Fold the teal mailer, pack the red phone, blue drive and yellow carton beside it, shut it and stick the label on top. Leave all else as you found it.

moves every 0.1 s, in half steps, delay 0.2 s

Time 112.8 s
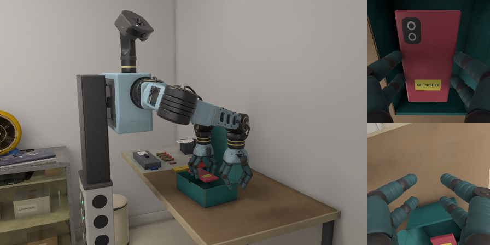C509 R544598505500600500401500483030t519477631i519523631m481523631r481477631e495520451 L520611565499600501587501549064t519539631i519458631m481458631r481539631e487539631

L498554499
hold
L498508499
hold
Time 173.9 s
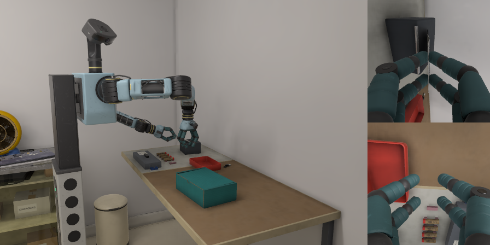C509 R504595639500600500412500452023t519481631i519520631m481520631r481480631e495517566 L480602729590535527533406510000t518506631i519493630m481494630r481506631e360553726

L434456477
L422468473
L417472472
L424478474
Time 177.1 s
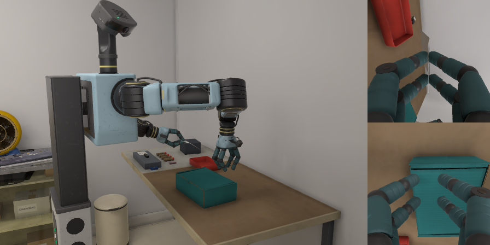C509 R543596546500600500412500452023t519481631i519520631m481520631r481480631e534517475 L495587629590534528533406510000t518506631i519493630m481494630r481506631e381531638

hold
hold
hold
hold
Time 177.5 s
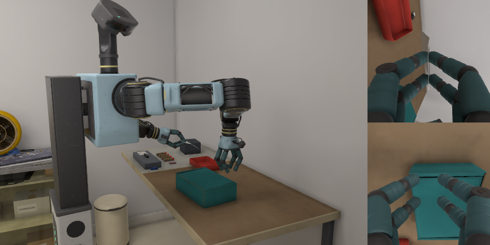C509 R544595543500600500412500452023t519481631i519520631m481520631r481480631e536517471 L496587627590534528533406510000t518506631i519493630m481494630r481506631e383531633

hold
hold
hold
hold
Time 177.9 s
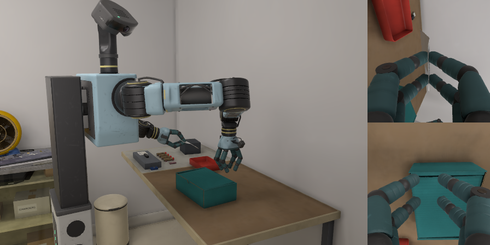C509 R544595543500600500412500452023t519481631i519520631m481520631r481480631e536517471 L496587627590534527532406510000t518506631i519493630m481494630r481506631e383531633

R509498486 L508494458500498500500
R517498474 L521488414500494500500
R518498472 L531488371499490502500
L537494348499488502500
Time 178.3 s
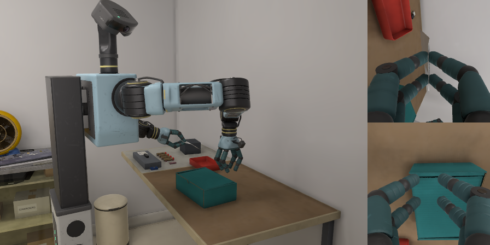C509 R544595543500600500413500452023t519481631i519520631m481520631r481480631e536517471 L497587624590534528532406510000t518506631i519493630m481494630r481506631e383532633

L539504338499488504500
L540512334499486504500
R498500499 L540516334499486504500
L540518334499486502500t501494497i499508496m499508496r499491496
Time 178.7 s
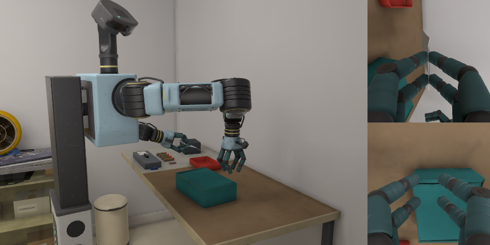C509 R546595540500600500413500452023t519481631i519520631m481520631r481480631e536517468 L502587600587535534533406513000t518506631i519493630m481494630r481506631e392552629

L539518338499486502500
L538516346497486501500
L531512371497488501500e583554387
L523508402
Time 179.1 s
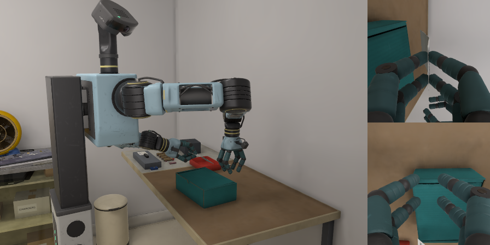C509 R546595540500600500412500452023t519481631i519520631m481520631r481480631e536517468 L509590574583537542533407516000t519505630i519493630m481494630r481506631e409575610

L512504441
hold
L499500491500500500500
hold
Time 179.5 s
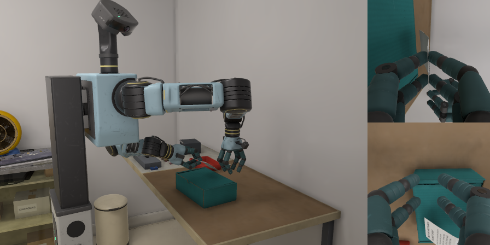C509 R546595540500600500412500452023t519481631i519520631m481520631r481480631e536517468 L512592558581537545533407518000t519505630i519493630m481494630r481506631e420583593

hold
hold
hold
hold
L497500501
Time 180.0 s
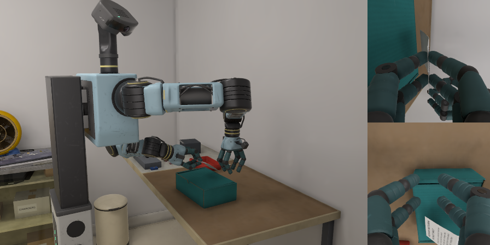C509 R546595540500600500412500452023t519481631i519520631m481520631r481480631e536517468 L512592558581537545533407518000t519505630i519493630m481494630r481506631e421583592

L497502503
hold
L497500501
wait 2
Rt500504500i500496500m500495500r500504500 L496522501501500496500
L493542502
Rt500504500i500496500m500495500 L492552504496500507500
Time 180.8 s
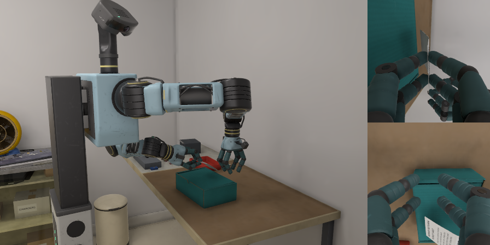C509 R546595540500600500412500452023t519481631i519520631m481520631r481480631e536517468 L512592558581537545533407518000t519505630i519493630m481494630r481506631e420583592

Rt500504500i500496500m500495500r500504500 L493546502486500523500
Rt500504500i500496500m500495500r500504500 L494534500480500533500
R496500505t500504500i500496500 L494526498479500537500
R482506528t500499500i500499500m500499500r500500501 L495520496479500537500
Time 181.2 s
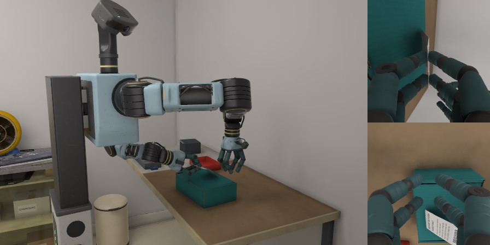C509 R546595540500600500412500452014t519485631i519516631m481515631r481484631e536517468 L512599559580541544536409520000t519505630i519493630m481494630r481506630e419583593

R463514559t500503499i500495498m500494498r500505498 L495518496479500537500
R442524594t500501500i500498500m500499500r500502500 L494518498478500535500
R432530618t500503499i500496499m500496498r500504498e478524613 L494516500480500533500
R426536623t500505499i500493498m500493497r500507498e468526624 L496512501485500526500
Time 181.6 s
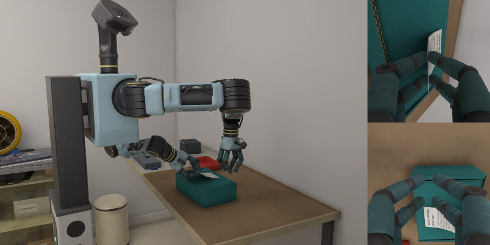C509 R544596543500600500412500452009t519487631i519512630m481511631r481487631e536518472 L511604558569561539554421530000t519505630i519493630m481494630r481506630e420584591

R430542613t500499501i500502501m500501501r500498501 L498508499490500518500
R443550580t500501500i500498500m500498500r500502500 L498504499
R462554544t500497501i500504502m500505502r500497502 L496500499496500505500
R480546516r500499501
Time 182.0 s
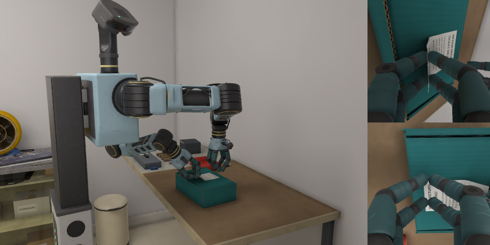C509 R534602563500600499412499452000t519492630i519507629m481506629r481491629e532522491 L510607558558575532566434537000t519505630i519493630m481494630r481506631e422584589

R490534503
R496520499 L499500497
R496516499
hold
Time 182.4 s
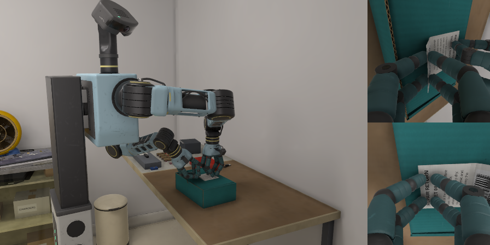C509 R530610569500600499412500452005t519489631i519510631m481510631r481490631e529527497 L510607558556577531567436538000t519505630i519493630m481494630r481506631e423584589

R498516499r500499501
hold
Rt500499501i500501501
Rm500502501
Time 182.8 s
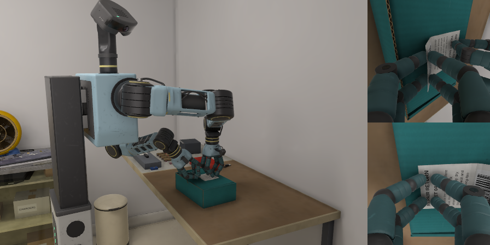C509 R530610569501600500412501452005t519489630i519510631m481510631r481490630e529527497 L510607558556577531567436538000t519505630i519493630m481494630r481506631e423584589

Rt500499502r500498502
Ri500501501 Lt500497499i500504498m500504498r500496498
Rr500497502 L500498500t500500501i500499500m500500501r500501500
Lt500502500i500498500m500498500r500502500
Rt500497502r500496502 Lt500504500i500496500m500496500r500504500
L499498502t500510499i500492500m500492499r500508500
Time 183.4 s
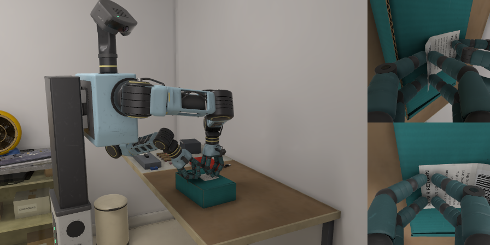C509 R530610569501600500412501452005t519490631i519511631m481511631r481491631e528527498 L510607558556577531567436538000t519506631i519492630m481493631r481507631e423584589

Rr500495502 Lt500509500i500490500m500492500
Rt500496501 Li500491500
Rm500501501r500494502 Li500493500
Li500495500
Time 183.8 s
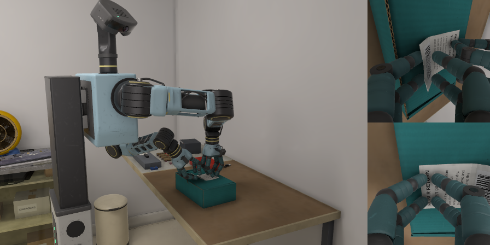C509 R530610569501600500412501452004t519491631i519511631m481511631r481491631e528527498 L510607558556577531567436538012t519513630i519485631m481487631r481513631e423584589

Rt500496501r500494502 L496498499t499500500
Rr500494502 L494498498
Rt500496502r500494502 L492498497i500498500
Rt500496502 L491500497i500499500
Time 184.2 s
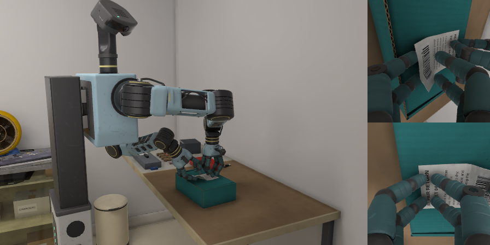C509 R530610569501600500412501452005t519490631i519511631m481510631r481490631e529527498 L510607558556577531567436537019t519516631i519480631m481484631r481516631e423584589

Rr500493502 L492500497i500502500
Rt500495502i500502501m500503501 L496500499i500505500
hold
hold
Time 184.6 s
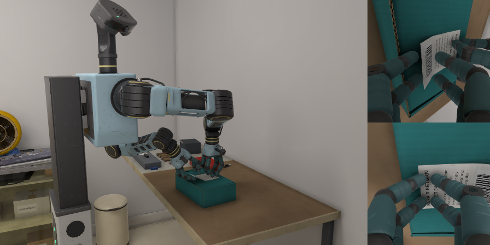C509 R530610569501600500412501452005t519489631i519510631m481510631r481490631e528527498 L509607557556577531567436537020t518516631i519479631m481484631r481516631e422584589

hold
Ri500503500
hold
Rm500504501r500493503 L501502503
